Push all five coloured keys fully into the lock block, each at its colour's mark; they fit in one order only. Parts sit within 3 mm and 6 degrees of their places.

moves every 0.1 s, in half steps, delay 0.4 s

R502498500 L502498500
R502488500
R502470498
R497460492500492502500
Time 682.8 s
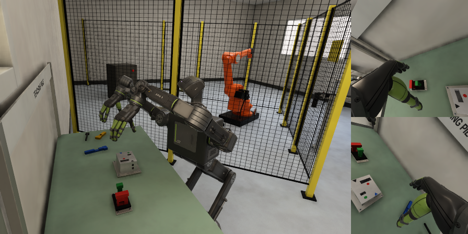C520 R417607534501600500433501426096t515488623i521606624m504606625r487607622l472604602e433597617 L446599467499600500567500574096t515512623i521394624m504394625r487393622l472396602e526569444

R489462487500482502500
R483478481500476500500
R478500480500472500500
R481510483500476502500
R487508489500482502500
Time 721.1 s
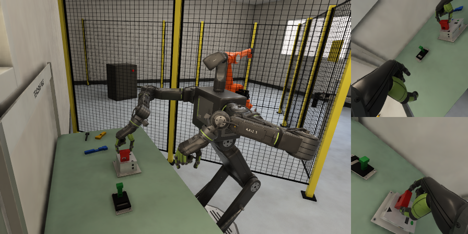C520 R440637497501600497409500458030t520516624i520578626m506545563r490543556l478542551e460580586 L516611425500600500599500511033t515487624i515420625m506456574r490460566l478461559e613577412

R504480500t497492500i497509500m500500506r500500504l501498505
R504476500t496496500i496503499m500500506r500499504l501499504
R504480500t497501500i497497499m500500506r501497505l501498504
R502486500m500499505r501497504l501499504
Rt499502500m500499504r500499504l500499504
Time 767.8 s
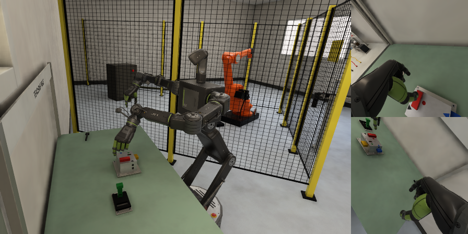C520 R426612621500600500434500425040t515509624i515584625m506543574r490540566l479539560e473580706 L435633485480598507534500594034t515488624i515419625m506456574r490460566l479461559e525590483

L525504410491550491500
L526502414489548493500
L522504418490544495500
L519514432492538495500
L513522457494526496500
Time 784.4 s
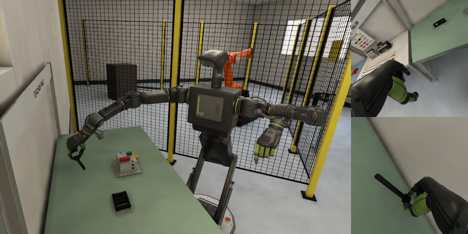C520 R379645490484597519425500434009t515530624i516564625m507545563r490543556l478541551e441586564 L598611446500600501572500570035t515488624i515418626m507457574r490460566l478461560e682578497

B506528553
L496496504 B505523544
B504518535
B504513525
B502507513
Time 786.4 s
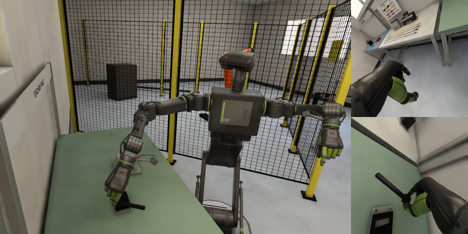C520 R450647415475597502492500400009t516530624i515564625m507545563r490543556l478541551e468586511 L666611449500600500540500592035t515488624i515418626m507457574r490460566l478461560e725578527

R515506543500446498500
R513506543500446498500
R513504543502446498500
R515504541502446498500e499504510
R517506541502446498500e500502506
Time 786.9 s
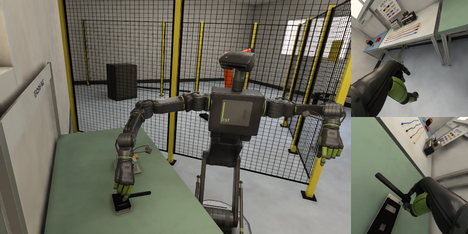C520 R455649426478597490541500409009t516530624i515564625m507545563r490543556l478541551e463588524 L666611449500600500540500592035t515488624i515418626m507457574r490460566l478461560e725578527

R515506541502446500500e502504502
R513506541502446500500e502504494
R515506541502448498500
R515506541502448500500
R515504541502446500500
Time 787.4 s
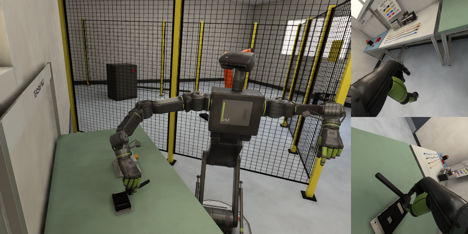C520 R459651436486597482577499436009t516530624i515564625m507545563r490543556l478541551e461590528 L666611449500600500540500592035t515488624i515418626m507457574r490460566l478461560e725578527

R515506539502446498500
R515506539502448500500
R515506539502448500500
R515506539502448500500
R511508539502452500500
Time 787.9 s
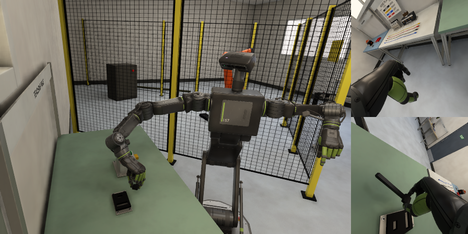C520 R463653447498597477599499487009t516530624i515564625m507545563r490543556l478541551e462591527 L666611449500600500540500592035t515488624i515418626m507457574r490460566l478461560e725578527

R509510539502458500500
R503516536502472500500
R494520529500488500500
R493514519
hold
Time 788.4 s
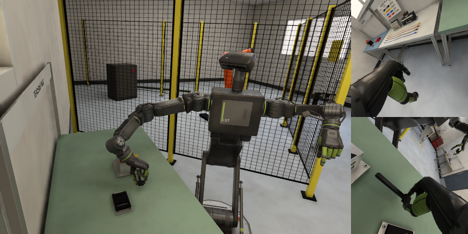C520 R467656458508597479594499534009t516530624i515564625m507545563r490543556l478541551e463593524 L666611449500600500540500592035t515488624i515418626m507457574r490460566l478461560e725578527

hold
hold
R492496505
R485496509502502500500
R487496513
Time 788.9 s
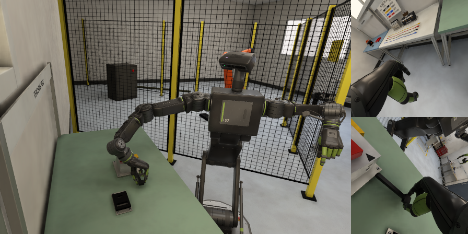C520 R467659463510597480590499543009t516530624i515564625m507545563r490543556l478541551e463594526 L666611449500600500540500592035t515488624i515418626m507457574r490460566l478461560e725578527

R491498515500500500500e497490508
R493498517
R495496514
R497498512504500502500
R499498508506500504500
R500498504508500503500
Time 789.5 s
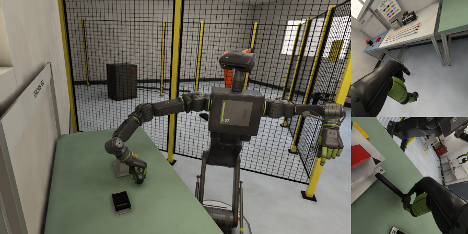C520 R464659465510598481591499542009t516530624i515564625m507545563r490543556l478541551e462593527 L666611449500600500540500592035t515488624i515418626m507457574r490460566l478461560e725578527

R500498502510500505500
R500498500512500505500
R502496502512500505500
R502496502510500505500
R500498502510500505500
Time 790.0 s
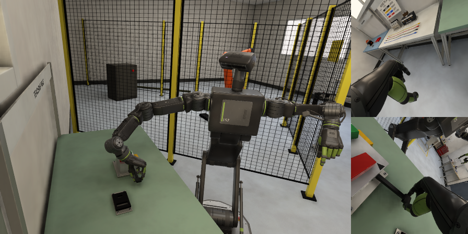C520 R463659468509598485591499542009t516530624i515564625m507545563r490543556l478541551e462592527 L666611449500600500540500592035t515488624i515418626m507457574r490460566l478461560e725578527

R500498502510500505500
R500498502510500505500
R500498502506500504500
hold
hold
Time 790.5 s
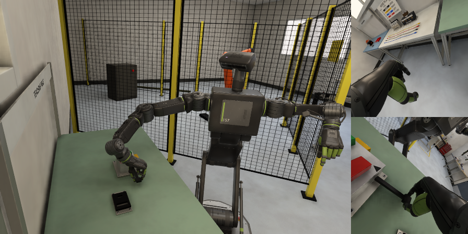C520 R463659468504600495591498542009t515530624i515564625m507545563r490543556l478541551e464593523 L666611449500600500540500592035t515488624i515418626m507457574r490460566l478461560e725578527

hold
R498496506
R497496510
R493498517
R492500521
R490498523
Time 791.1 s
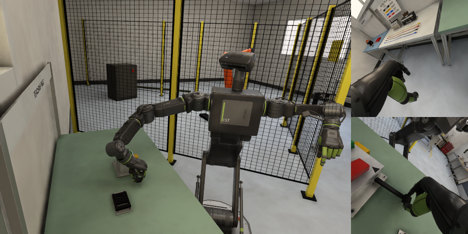C520 R463659468502600500591499542009t515530624i515564625m507545563r490543556l478541551e465593520 L666611449500600500540500592035t515488624i515418626m507457574r490460566l478461560e725578527

R491498519
hold
R495500510
hold
R495500512
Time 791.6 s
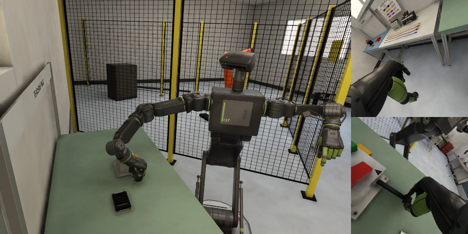C520 R462659470502600499591499542009t513530624i515564625m507545563r490543556l478541551e464593523 L667611449500600501540500592035t515488624i515418626m507457574r490460566l478461560e725578528

R490502521
R482502533
R479502542
R477500546
R478500548
R478500548
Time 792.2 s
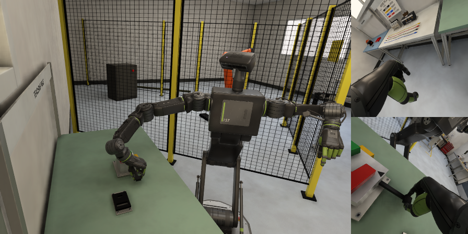C520 R461659472502600499591499542009t513530624i515564625m507545563r490543556l478541551e463592524 L667611449500600501540500592035t515488624i515418626m507457574r490460566l478461560e725578527

R478500548
R478500550t510538482
R478500550
R478500548
R481500540
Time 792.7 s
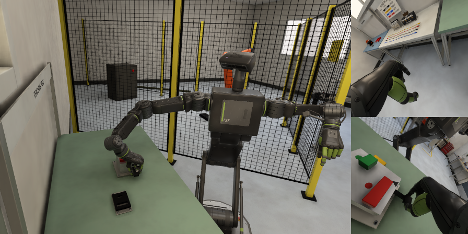C520 R457659481502600499591499542009t512530624i515564625m507545563r490543556l478541551e461591532 L667611449500600500540500592035t515488624i515418626m507457574r490460566l478461560e725578527

R484500533
hold
hold
R498500506
R500498500
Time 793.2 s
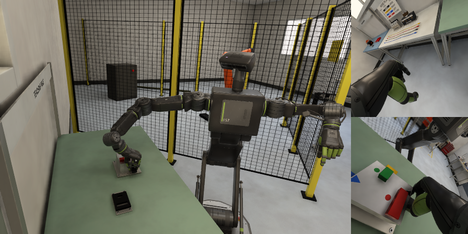C520 R453659490502600499591499542009t515530624i515564625m507545563r490543556l478541551e459589540 L666611449500600500540500592035t515488624i515418626m507457574r490460566l478461560e725578527

R500498500
hold
R500498502
hold
Rt505530488i506470487
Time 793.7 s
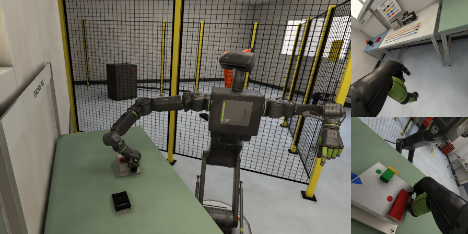C520 R453659491502600500591499542009t515530624i515564625m507545563r490543556l478541551e459589540 L666611449500600500540500592035t515488624i515418626m507457574r490460566l478461560e725578527

R500498502500500500500t501511497i501489497
Rt500499500i500501500
Rt500497500i500503500
R500500502t500495500i500505500
Rt500492500i500507500m500499505r500498504l501499504
Rm500498507r500499504l500499503
Ri500502500m500498508r500498507l501498506
Ri500499500m500500506r500500504l500499503
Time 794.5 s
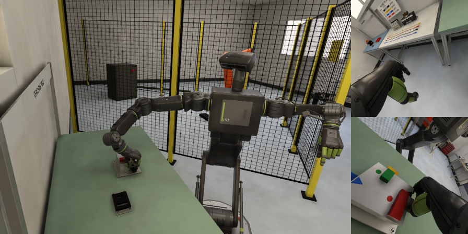C520 R452659491501600500591499542012t515528625i515566626m507545563r490543556l478541551e459589540 L666611449500600500540500592035t515488624i515418626m507457574r490460566l478461560e725578527

Rm500501504r500500504l500500503
R502498498t501500500m500500502r500500502l500500502
R509498483t501501500m500500502r500500502
R516500467t500502500l501500502
R519500460r500499501
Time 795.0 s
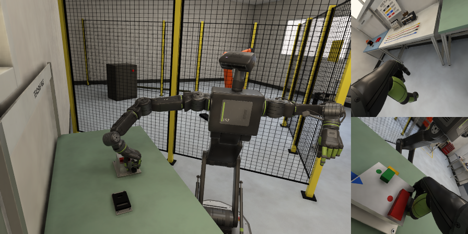C520 R452659491502600500591499542022t515520624i515572626m507543571r490541562l478539556e459589540 L666611449500600500540500592035t515488624i515418626m507457574r490460566l478461560e725578527

R517500465t500502500r500499501l501500501
R510500479r500499501
Rt500501500
hold
hold
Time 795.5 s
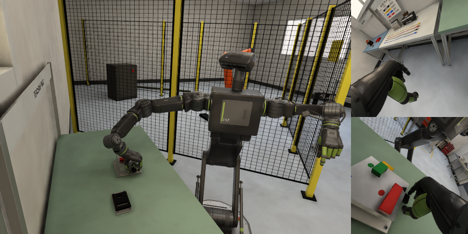C520 R455660485502600500591498542021t515521624i515571626m507543574r490541565l479540559e460590535 L666611449500600500540500592035t515488624i515418626m507457574r490460566l478461560e725578527

hold
R500498502
Re498492496
hold
hold
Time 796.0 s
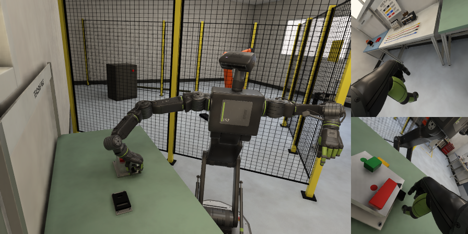C520 R456660482502600500591499542020t515522624i515571626m507543574r490540566l479539559e461591533 L666611449500600500540500592035t515488624i515418626m507457574r490460566l478461560e725578527

hold
hold
Rt500505500i500494500
R500498502
Rt500505500i500494500
Rt500505500i501494500
